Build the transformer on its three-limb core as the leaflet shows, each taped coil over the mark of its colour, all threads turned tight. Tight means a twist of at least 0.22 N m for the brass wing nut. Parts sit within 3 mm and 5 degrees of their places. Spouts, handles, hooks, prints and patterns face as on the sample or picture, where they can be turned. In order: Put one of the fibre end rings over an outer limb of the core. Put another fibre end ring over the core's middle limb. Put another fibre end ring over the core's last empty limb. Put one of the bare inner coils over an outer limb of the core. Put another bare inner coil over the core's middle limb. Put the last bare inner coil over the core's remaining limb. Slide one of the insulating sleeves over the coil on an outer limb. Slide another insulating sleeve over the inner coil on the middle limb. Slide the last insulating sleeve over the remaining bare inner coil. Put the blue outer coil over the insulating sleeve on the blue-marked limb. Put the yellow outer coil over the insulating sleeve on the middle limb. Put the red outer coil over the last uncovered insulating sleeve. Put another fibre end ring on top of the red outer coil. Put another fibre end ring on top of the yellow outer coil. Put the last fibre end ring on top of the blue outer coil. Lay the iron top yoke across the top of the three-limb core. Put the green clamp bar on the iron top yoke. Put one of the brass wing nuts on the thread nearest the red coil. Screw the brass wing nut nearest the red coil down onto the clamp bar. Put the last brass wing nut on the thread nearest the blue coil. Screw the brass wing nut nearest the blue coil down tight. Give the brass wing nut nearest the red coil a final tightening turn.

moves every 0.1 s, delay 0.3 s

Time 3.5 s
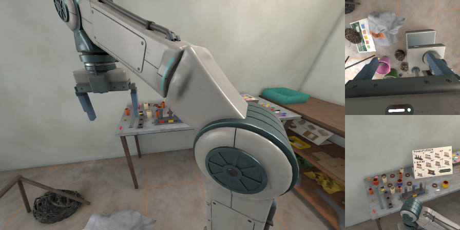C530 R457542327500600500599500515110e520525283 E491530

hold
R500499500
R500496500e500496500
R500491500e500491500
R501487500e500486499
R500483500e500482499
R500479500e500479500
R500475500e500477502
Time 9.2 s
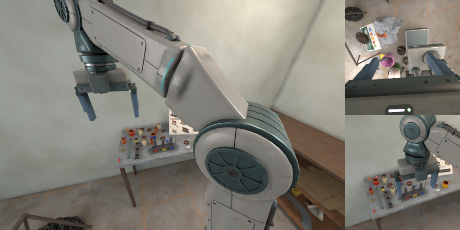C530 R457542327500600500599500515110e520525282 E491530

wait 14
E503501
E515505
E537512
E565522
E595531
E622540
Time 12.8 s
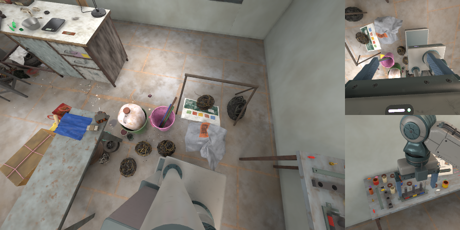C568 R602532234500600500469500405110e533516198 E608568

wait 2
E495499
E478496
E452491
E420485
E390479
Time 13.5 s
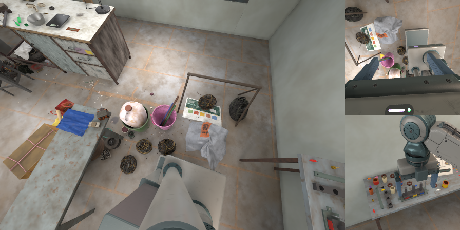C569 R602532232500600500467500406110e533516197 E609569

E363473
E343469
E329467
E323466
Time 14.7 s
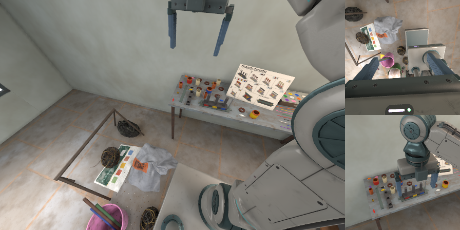C551 R506535339500600500594500467110e541519270 E519551

hold
hold
hold
hold
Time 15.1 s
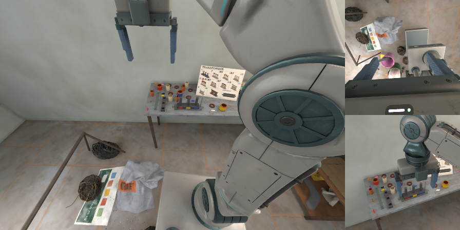C549 R483536338500600500599500489110e533520279 E506549

hold
B504500500
B515500500
B531500500
B546500500
B557500500
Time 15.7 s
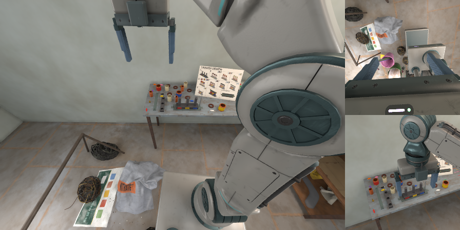C549 R482536338500600500599500489110e532520279 E506549

B561500500
B558500500
B550500500
B537500500
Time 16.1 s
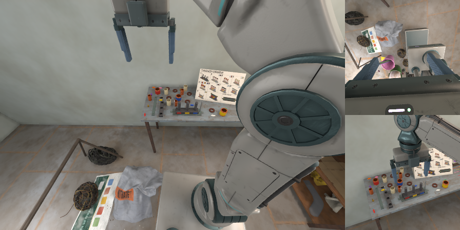C549 R482536338500600500599500489110e532520276 E506549

B520500500
hold
B500500500
B501500500
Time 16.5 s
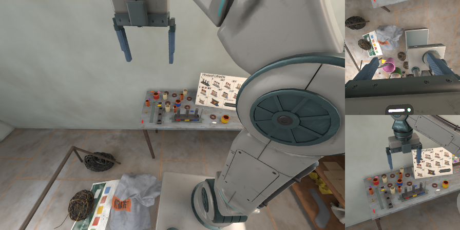C549 R482536338500600499599500489110e532520277 E506549

B503500500
B504500500
B505500500
B506500500
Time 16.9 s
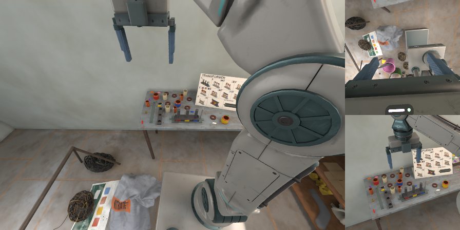C549 R482536338500600500599500489110e532520279 E506549

B507500500
B508500500
B509500500
B509500500
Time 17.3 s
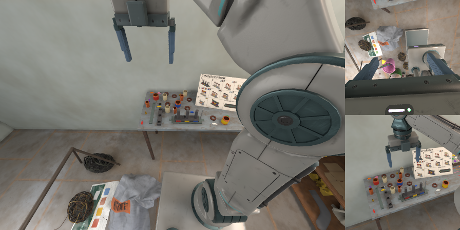C549 R482536338500600500599500489110e532520278 E506549

B509500500
B510500500
B511500500
B511500500
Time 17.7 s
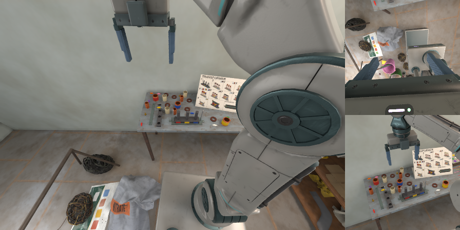C549 R482536338500600500599500489110e532520278 E506549

B511500500
B512500500
B512500500
B512500500
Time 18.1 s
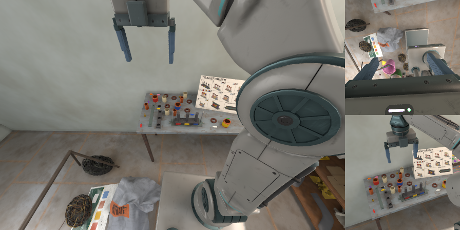C549 R482536338500600500599500489110e532520278 E506549

B511500499
B511500500
B511500500
B511500500
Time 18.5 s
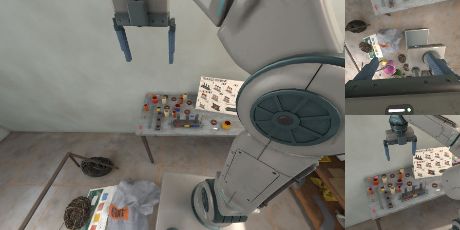C549 R482536338500600500599500489110e532520278 E506549

B511500500
B510500500
B510500500
B509500500
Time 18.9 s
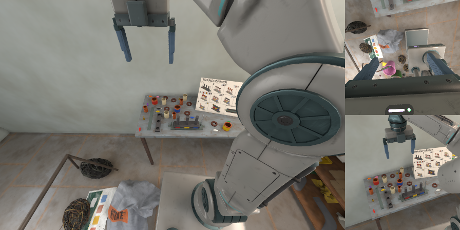C549 R482536338500600500599500489110e532520278 E506549

B508500500
B507500500
B507500500
B506500500
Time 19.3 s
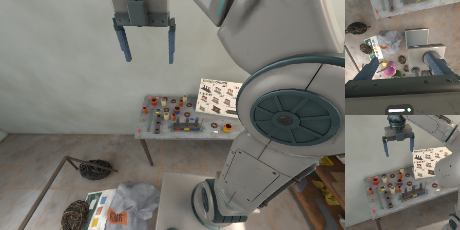C549 R482536338500600500599500489110e532520278 E506549

B505500500
B504500500
hold
B501500500
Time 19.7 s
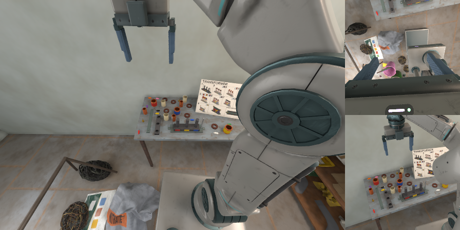C549 R482536338500600500599500489110e532520278 E506549

hold
hold
hold
hold
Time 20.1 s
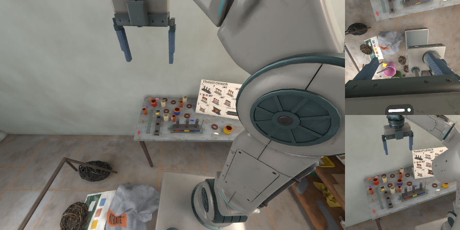C549 R482536338500600500599500489110e532520279 E506549

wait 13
B500500499
B500500495
B500500491
B500500490
hold
hold
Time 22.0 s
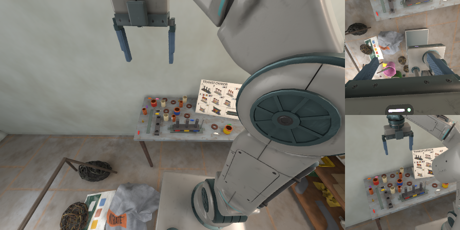C549 R482536338500600500599500489110e532520279 E506549

hold
B500500500
hold
hold
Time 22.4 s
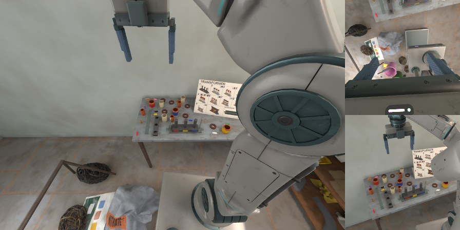C549 R482536338500600500599500489110e532520279 E506549

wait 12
B499500498
B494500489
B485500473
B474501455
R501499498 B466502440
B460503430
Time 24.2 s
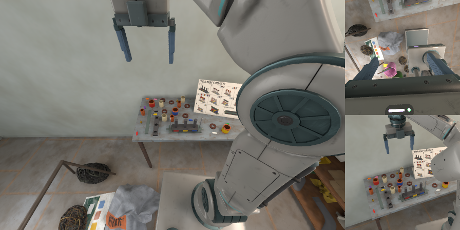C549 R482536338500600499599500489110e532520278 E506549

R501500500 B457503425
B456503425
B458503430
B463502437
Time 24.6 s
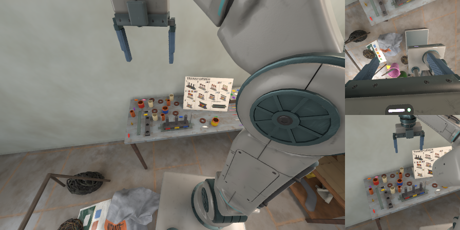C549 R483536338500600500599500489110e532520279 E506549

B470502449
B480501465
B490501482
R499500501 B501500498
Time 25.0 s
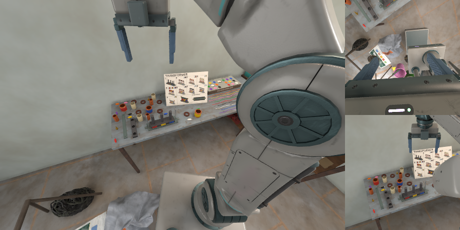C549 R483536338500600500599500489110e532520279 E506549

B512501505
B525501509
B537501512
B547501513
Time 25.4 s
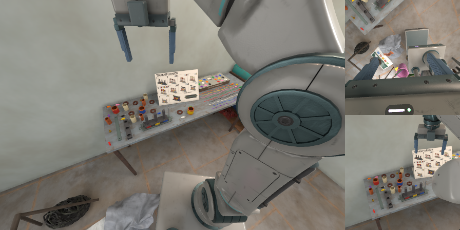C549 R483536338500600500599500489110e532520279 E506549

B556501516
B563501520
B568501522
B571502524
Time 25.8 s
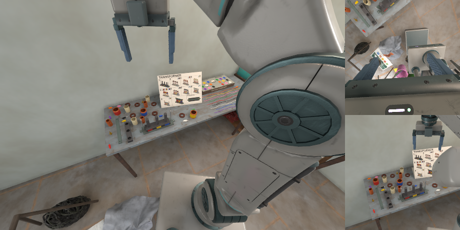C549 R482536338500600500599500489110e532520279 E506549

B572502525
R499500499 B571502525
B568502522
R500500499 B563501520
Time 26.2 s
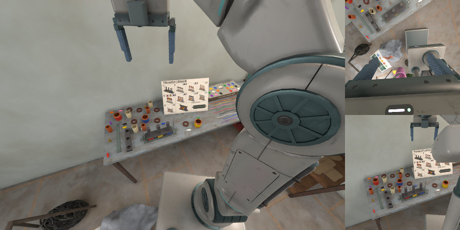C549 R483536338500600500599500489110e532520279 E506549

B555501518
B546501515
B536501514
B525500508
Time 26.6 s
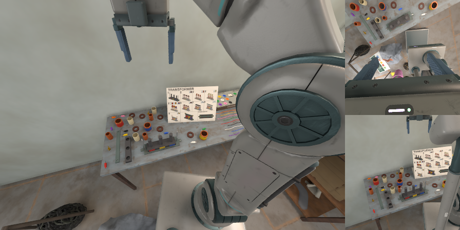C549 R482536338500600499599500489110e532520278 E506549

B512500503
hold
R500499498
hold
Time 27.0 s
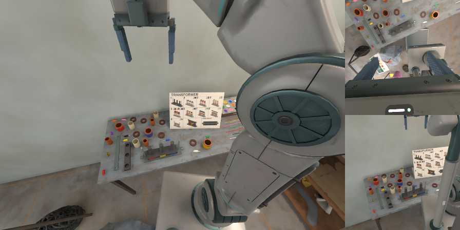C549 R482536338500600499599500489110e532520278 E506549

hold
hold
hold
hold
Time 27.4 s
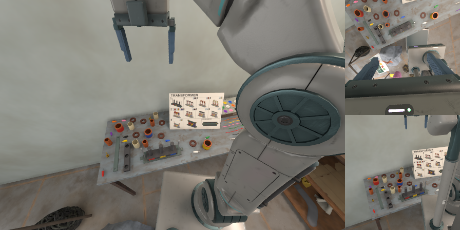C549 R482536338500600500599500489110e532520279 E506549

hold
R500502503499499500464
R499506505497499500500
R498521509495498500500
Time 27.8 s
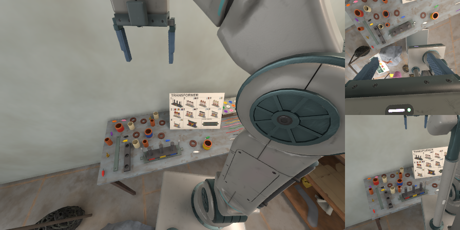C549 R482536338500600500599500489110e532520279 E506549

R498538511494497500500
R498550512494497500500
R497554512494497501500
R497556513494497501500
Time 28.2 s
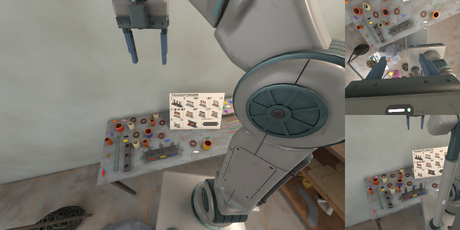C549 R482539340500600496600500491074e532520281 E506549

R497557514493496501500
R498557513493496500500
R497557514493496500500
R497557513494497500500
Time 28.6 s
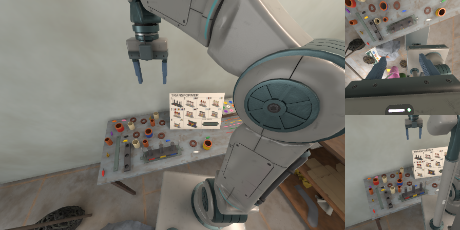C549 R481561345500599487600500495074e533520283 E506549

R497556513494497500500
R498556513494497500500
R498556514493497500500
R498557514493497500500
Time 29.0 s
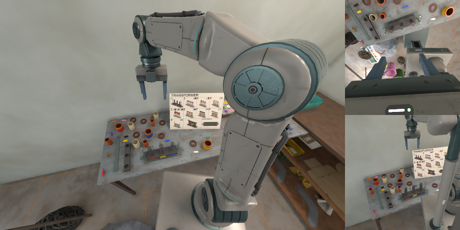C549 R480584350501597477600500501074e533523293 E506549

R497556514494496500500e498522542
R498556514494496500500
R498556514494497500500
R498556514493497500500
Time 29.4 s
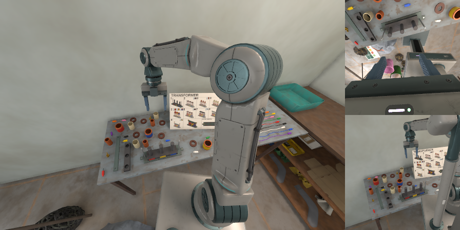C549 R479607355502595468600500505074e532529307 E506549

R497556513494497499500
R497556513494496499500
R498556514494496499500
R498556514493497499500
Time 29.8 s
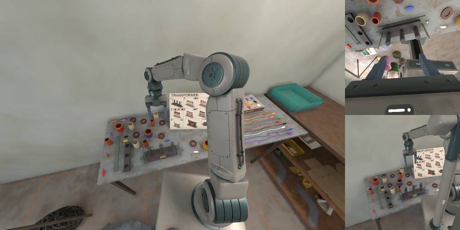C549 R478629360504591460600500510074e530540324 E506549

R499556514493497499500
R498556513494497499500e489550531
R498555513494497499500
R498553512494497499500
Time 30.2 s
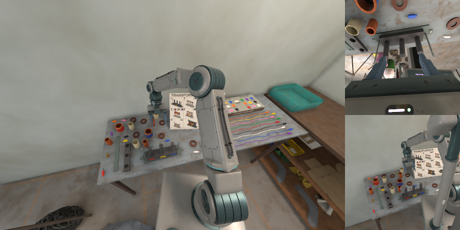C549 R477652366508587451599500515074e525556339 E506549

R498548511495497499500
R499536509497498500500
R499523506498498500500
R500510503
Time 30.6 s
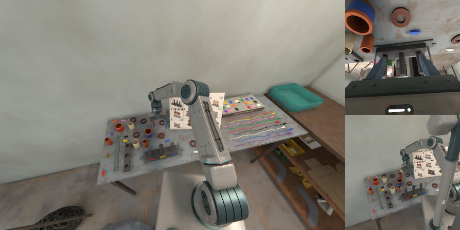C549 R476674371511582444598500519074e520576351 E506549

R500504501
hold
hold
hold
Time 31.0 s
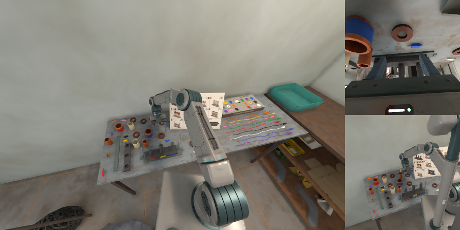C549 R476685373513579441598500522074e516588354 E506549

R500507500
R501516500
R502528500
R502533501
